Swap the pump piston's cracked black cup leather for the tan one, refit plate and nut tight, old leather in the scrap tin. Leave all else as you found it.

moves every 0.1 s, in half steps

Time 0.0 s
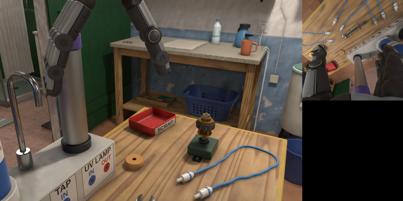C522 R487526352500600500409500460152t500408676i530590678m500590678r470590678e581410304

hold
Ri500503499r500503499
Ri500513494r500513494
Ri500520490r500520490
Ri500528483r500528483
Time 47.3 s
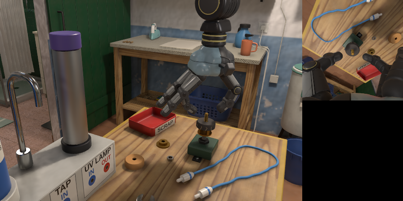C522 R543572415500600500401500484057t500459665i530625656m500539667r470625657e606432350

R500552500
R500548500
R500538500
R499528497
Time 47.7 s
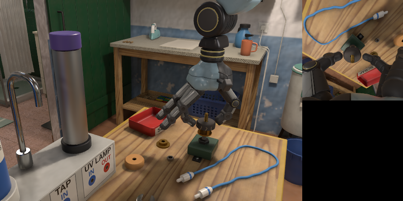C522 R543581415500600500401500484057t500459665i530625656m500539667r470625657e605436355

R501518498
R501510498
hold
R500500500
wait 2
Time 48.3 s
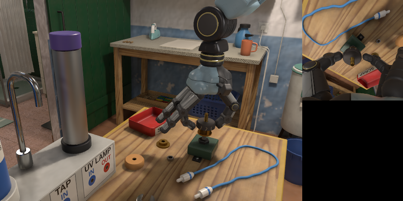C522 R543583415500600500401500484057t500459665i530625656m500539667r470625657e605437356

Rt500504494m500497495
Rt500505493m500493493
Rm500495494
Rt500502499m500501500
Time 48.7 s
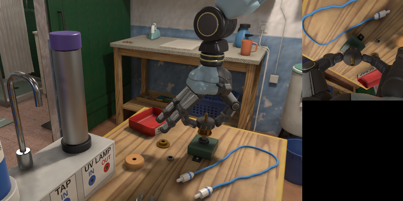C522 R543583415500600500401500484049t500463659i530625656m500535661r470625657e605437356

Rt500500504i500497502m500497501r500498501
Rt500502504i500493506m500492500r500495505
Rt500504503i500493506m500489498r500493506
R500498500500498500500t500505500i500492506r500492506
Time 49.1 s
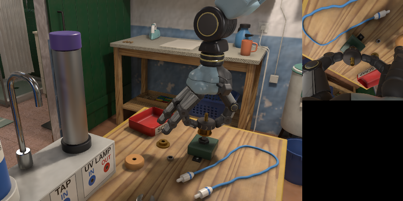C522 R543583415500600500401500484048t500462663i530619662m500533662r470619662e605437356

R500490500t500507496i500492506m500492495r500492506
R500476500i500492506r500492506
R500458500i500492505m500492496r500492505
R499444502t500506498i500492505r500492505
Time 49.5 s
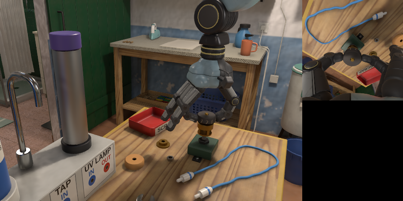C522 R543577415500600500401500483047t500463661i530609669m500533661r470609669e606435354

R495442507i500492505r500492505
R485452515i500492505r500492505
R464468539500498500500i500492504r500492504
R442482560
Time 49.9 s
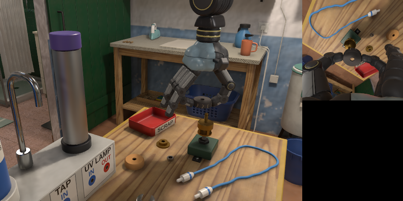C522 R538568420500600500402500482047t500463661i530599674m500533661r470599675e605433351

R426494577500496500500i500495502
R422500582500494500500i500496502r500496501
R422508582500492500500
R422514582502492501500e449576559
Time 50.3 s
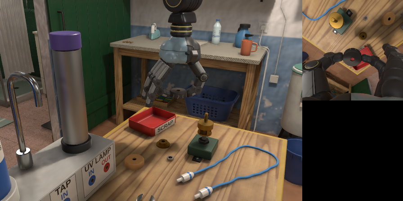C522 R522568436500600499402500478047t500463661i530595676m500533661r470594676e596445363

R422524580502494501500
R424532576502494501500
R433550569502494501500
R443564558504494502500
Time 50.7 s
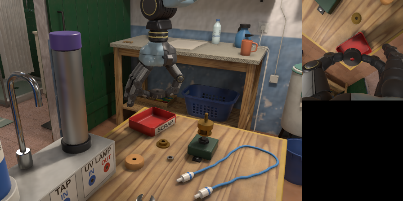C522 R508576451500600498403500474047t500463661i530594677m500533661r470594676e584463374

R464570539
R480566522502496501500
R492552508
R497536501t500506498m500492499
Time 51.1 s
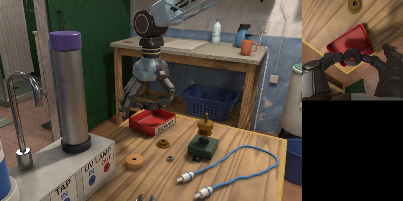C522 R504588456500600499404500472047t500463661i530594677m500533661r470594676e577476378

R500516500
hold
R502500501502500501500t500506497m500491496
hold
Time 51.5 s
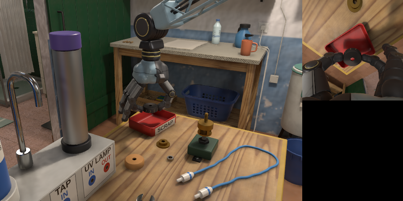C522 R504589456500600500404500472047t500463660i530594677m500534661r470594676e577476379

hold
hold
R503510499
R505522498
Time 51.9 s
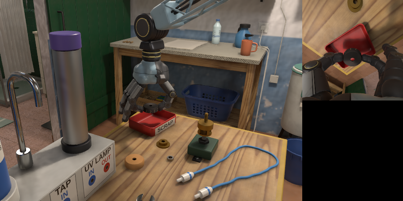C522 R504590455500600500404500472047t500464660i530594677m500534661r470594676e577476379

R505534498
R503538499
R500534500
R500528500
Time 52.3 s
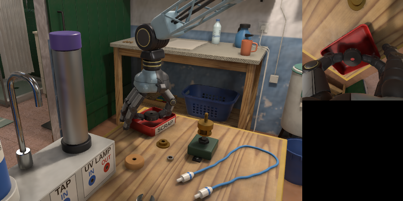C522 R505597455500600500404500472047t500464660i530594677m500534661r470594676e577479380

R500520500e501514507
R501514498e504510506
R500508500
R502502501
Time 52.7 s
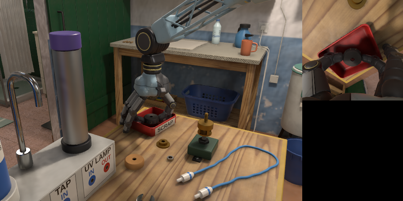C522 R505600455499600500404499472047t500464660i530595676m500534661r470595676e577481381

R500502500501500498500
hold
hold
Rt500503499m500496499
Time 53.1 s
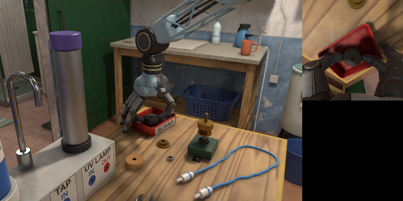C522 R505600455499600500404499472047t500464660i530595676m500534661r470595676e577481381

R500502500501498498500t500499500i500501500m500499500
Rt500499501i500501500m500500501
R500500500i500499500m500500502
R500490500t500500502i500499500m500501503
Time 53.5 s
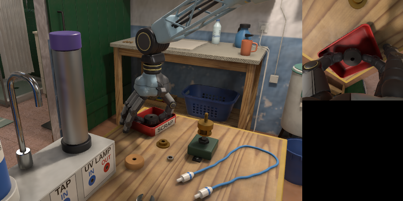C522 R505600455499600500404499471050t500462661i530596676m500536663r470595676e578481381

R500478500t500500502i500501499m500501503r500502499
R500458500t500499503i500504498m500502504r500504498
R499446497
R497448481500504500500i500510495r500510495
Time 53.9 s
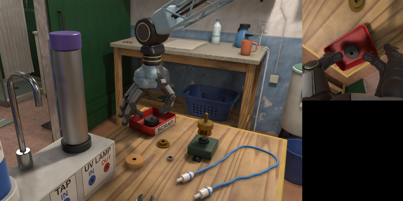C522 R505591455500600500404500471054t500461664i530599674m500538667r470598674e578477379

R493462460500510500500t500499500i500515491m500501500r500514493
R487476429500526500500i500516490r500520488
R480484404498544499500t500498500i500515490r500517489
R478492388498556499500i500511492r500512491
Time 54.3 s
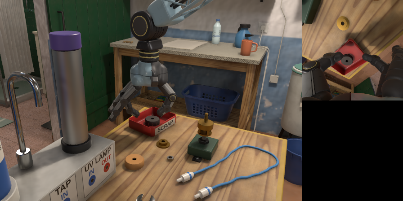C522 R502587440500600500400500493056t500459664i530618663m500539667r470620661e577465373

R478496384498560499500i500509493r500506495e478432449
R480498385500560500500r500503497e477436447
R479498387500560500500r500502498
R481502387498558499500i500501499
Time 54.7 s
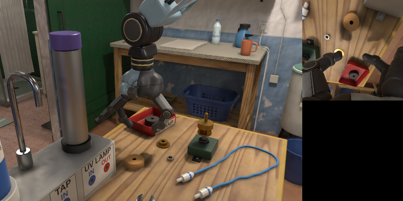C522 R497587417500600501406499535057t500459665i530624657m500539667r470624658e572451362

R479506391498556499500
R483512408498542499500
R486516426498526499500
R494522458498512499500
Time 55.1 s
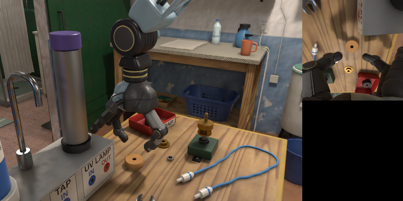C522 R494589399500600500419500558057t500459665i530625657m500539667r470624657e565444352

R497524481
hold
R500506500
hold
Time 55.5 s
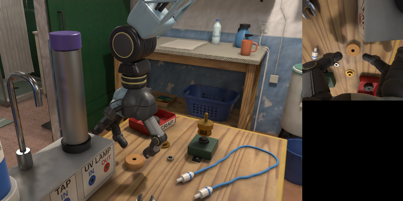C522 R494592398500600500419500559057t500459665i530625657m500539667r470624657e564445352

hold
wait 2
R499512497500504500500
R495524496500508500500
R495534496500508500500
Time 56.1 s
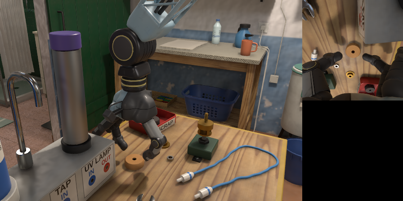C522 R493595398500600500421500561057t500459665i530625657m500539667r470624657e562446352

R496534498
R501528498
R500520500
R500508500
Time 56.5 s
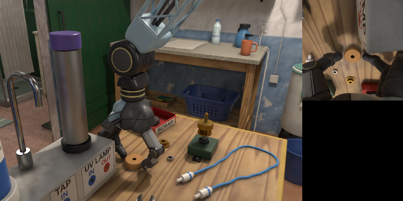C522 R493600398500600500422500562057t500459665i530625657m500539667r470624657e560449354

hold
hold
hold
R500502500
R500504500
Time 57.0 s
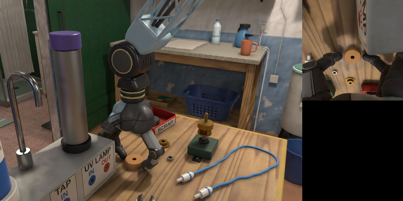C522 R493601398500600500422500562057t500459665i530625657m500539667r470624657e560449354

R500506500
R500506500
R500506500
R500500500
hold
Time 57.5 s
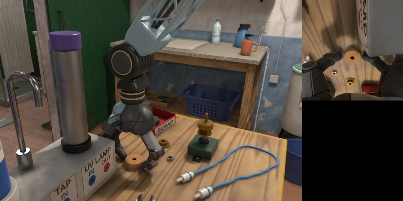C522 R493601398500600500422500562057t500459664i530625657m500539667r470624657e559450354

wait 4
Rt500503497m500498497
R500504500t500505493m500495493
R500504500500498500500t500505494
R502504501m500496496
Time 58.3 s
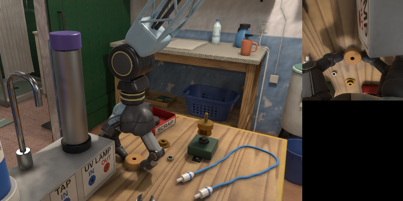C522 R493602398500600500422500562050t500462660i530625657m500535662r470624657e559450354

R502504501t500499504i500499501m500498501
R501504498t500501505i500496504m500494501r500495504
R500504500t500504503i500493506m500491499r500493506
Rt500506501i500492507r500492506
